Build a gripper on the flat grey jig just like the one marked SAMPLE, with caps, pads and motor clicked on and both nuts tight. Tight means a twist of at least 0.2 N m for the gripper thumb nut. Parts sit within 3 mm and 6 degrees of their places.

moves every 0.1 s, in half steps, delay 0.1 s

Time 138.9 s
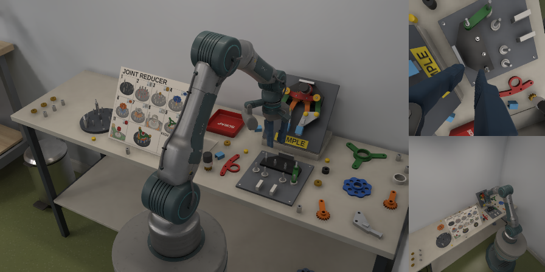C536 R548748567502599490407498462027e501628511

R435498574503432502500
R437498575503432502500
R438498577503434503500
R437498578503434503500
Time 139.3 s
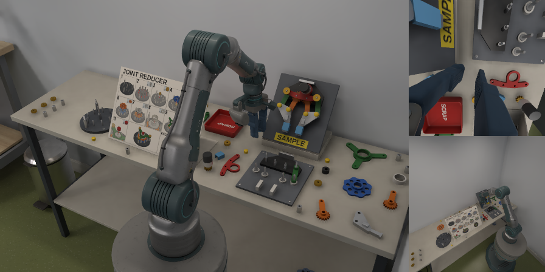C536 R535748582505600494436499423027e494629517

R437498580502432503500
R439498581502432504500
R441498581501432504500
R444498585503432504500
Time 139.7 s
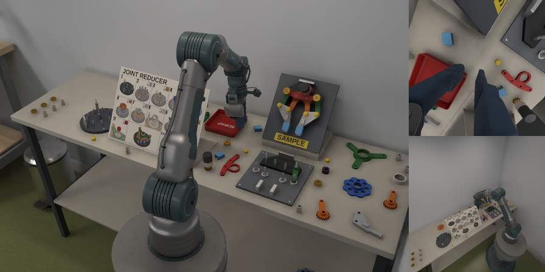C536 R522748599505600497480498402027e490633526

R445498589502432504500
R446498590502432504500
R446498590501432504500
R448498591501434502500
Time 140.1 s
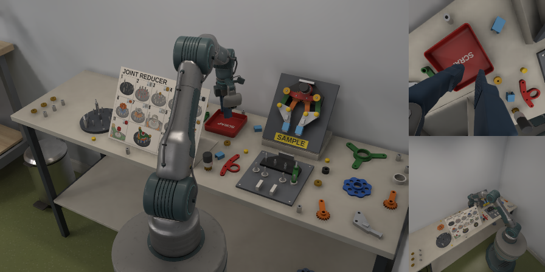C536 R511748618503600499528498404027e486641536

R446500592501434503500
R448502592501434503500
R454510583500438503500
R461518571500446503500
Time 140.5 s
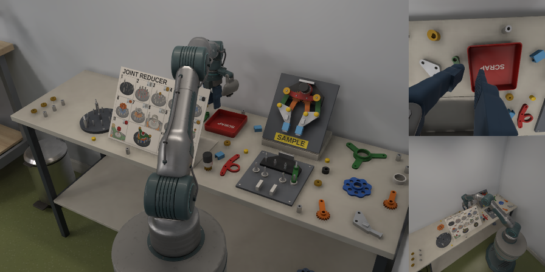C536 R500748637501600500569499428027e482654548

R474522544501464502500
R486524522501482502500
R496512505
R500504500
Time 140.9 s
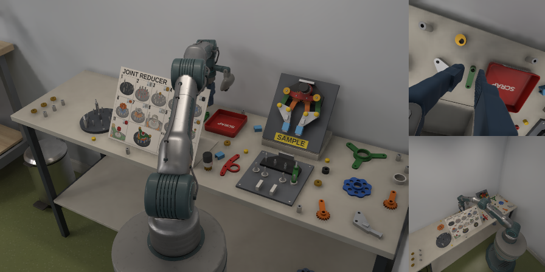C536 R494753648500600499587500450027e480667556

hold
hold
hold
R500496496
R501496493
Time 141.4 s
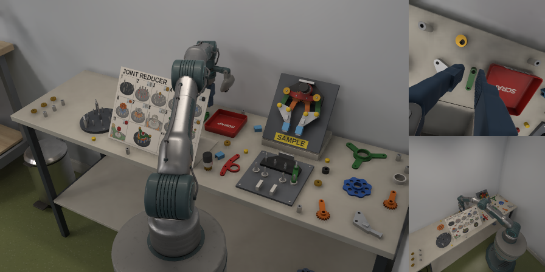C536 R494754649500600500587500450027e480668557

hold
R502496496
hold
hold
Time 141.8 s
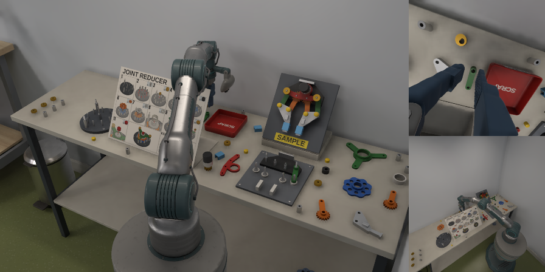C536 R494754648500600500587500450027e480667556

R500508491
R499520487
R500532488
R501538495
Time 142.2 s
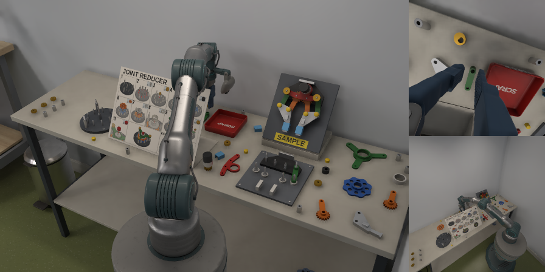C536 R494756647500600500587500450027e480667556

R501542497
R501536497
R498524497
R498514497
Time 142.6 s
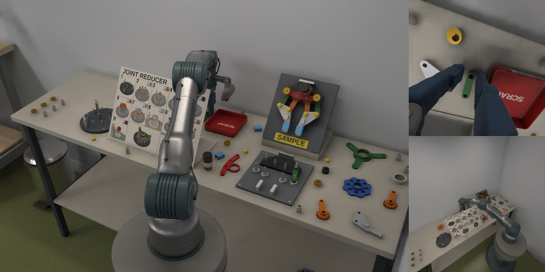C536 R494765647500600500587500450027e481670557

R496506498
R499500498
hold
R501496497502498499483
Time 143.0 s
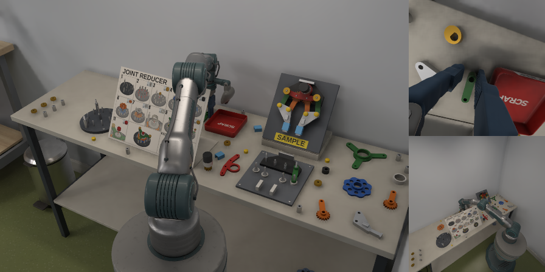C536 R493767647500600500587500450027e480671558

hold
R500496496500500500500
hold
hold
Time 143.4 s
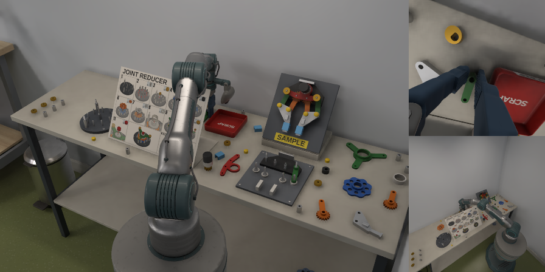C536 R493767647500600500587500451017e480671558

hold
R501484497
R500468496
R497448495
R494440490
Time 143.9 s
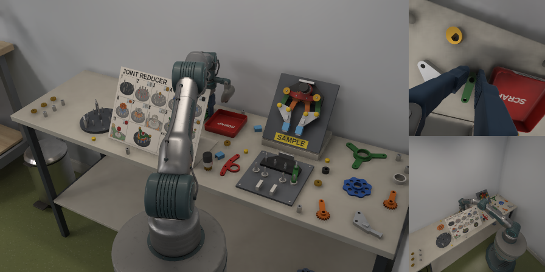C536 R494765647500600500587500451017e480669557

R489442481
R486458471
R479474463
R475488456
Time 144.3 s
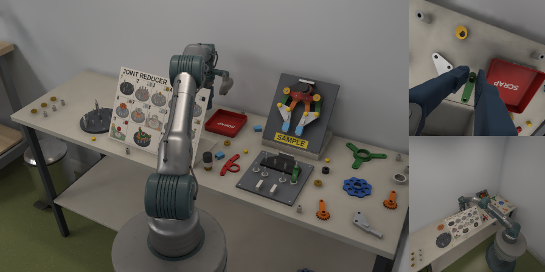C536 R491754643500600500587500450017e478659552

R477496460
R485496469
R493496483
hold
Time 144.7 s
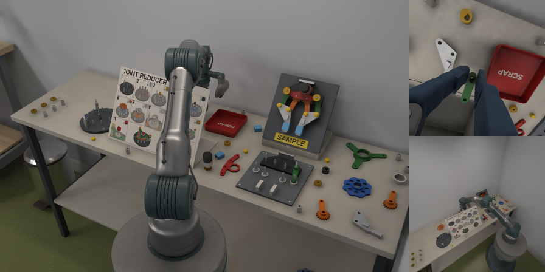C536 R487753637500600500587500451017e477653548

hold
hold
B501496500
B503486500
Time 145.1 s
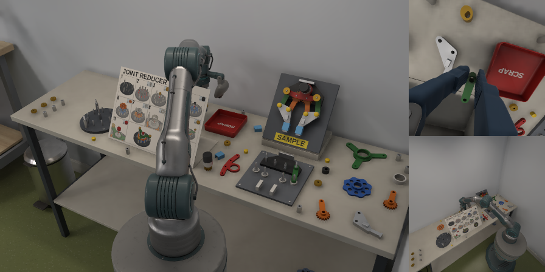C536 R487753636500600500587500451017e477653548

B506471500
B509456500
B511446500
B512442500
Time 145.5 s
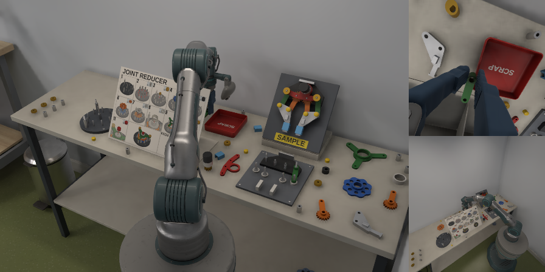C536 R496753631500600500587500451017e486653543

B512444500
B510450500
B508461500
B505476500
